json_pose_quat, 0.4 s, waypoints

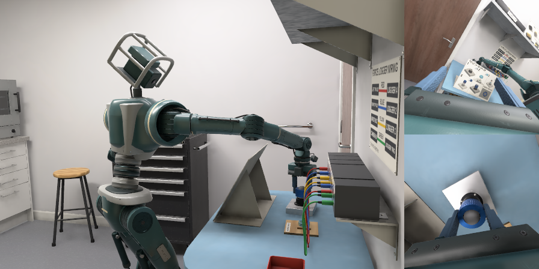R 561 -452 84, 1 0 -100, 24 -97 0, 53. L 406 259 392, 46 -89 -7, -81 -45 36, 110. Base. Camera -671 -1395 528, 59 80 -12, 80 -60 -3
{"right": {"position": [0.561, -0.452, 0.084], "rotation": [0.000, -0.993, -0.120, -0.003], "gripper": 0.053}, "left": {"position": [0.406, 0.259, 0.392], "rotation": [0.456, 0.685, -0.257, 0.507], "gripper": 0.110}, "base": [0.000, 0.000, 0.000]}

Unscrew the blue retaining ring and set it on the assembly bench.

{"right": {"position": [0.559, -0.452, 0.084], "rotation": [-0.003, -0.848, -0.531, -0.002], "gripper": 0.043}}
